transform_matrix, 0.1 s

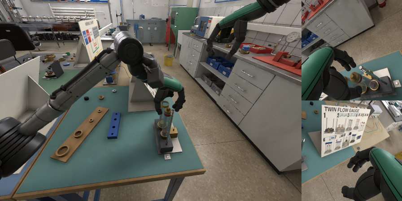R 521 -302 339, -1 0 -100, 86 50 -1, 41, tips 15 19 124, 24 75 125, 6 74 125, -10 40 66, -21 39 59. L 425 -114 194, 1 -3 -100, -24 97 -3, 43, tips 15 -18 124, 24 -75 126, 6 -76 126, -10 -40 64, -22 -39 57. Base. Head -8 29. Camera 157 -13 444, 78 -12 -61, -14 -99 2
right matrix: -0.502 0.865 -0.010 0.521 0.865 0.502 -0.001 -0.302 0.004 -0.010 -1.000 0.339; gripper: 0.041; thumb: 0.015 0.019 0.124; index: 0.024 0.075 0.125; middle: 0.006 0.074 0.125; ring: -0.010 0.040 0.066; little: -0.021 0.039 0.059
left matrix: -0.970 -0.241 0.006 0.425 -0.241 0.970 -0.034 -0.114 0.003 -0.034 -0.999 0.194; gripper: 0.043; thumb: 0.015 -0.018 0.124; index: 0.024 -0.075 0.126; middle: 0.006 -0.076 0.126; ring: -0.010 -0.040 0.064; little: -0.022 -0.039 0.057
base: 0.000 0.000 0.000
head: -0.141 0.508

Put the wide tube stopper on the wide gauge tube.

right matrix: -0.502 0.865 -0.010 0.521 0.865 0.502 -0.001 -0.302 0.004 -0.009 -1.000 0.339; index: 0.024 0.076 0.126; ring: -0.010 0.040 0.065; little: -0.021 0.038 0.059
left matrix: -0.966 -0.258 0.015 0.434 -0.258 0.965 -0.035 -0.103 -0.006 -0.038 -0.999 0.218; gripper: 0.042; index: 0.024 -0.075 0.125; ring: -0.010 -0.040 0.065; little: -0.022 -0.039 0.059
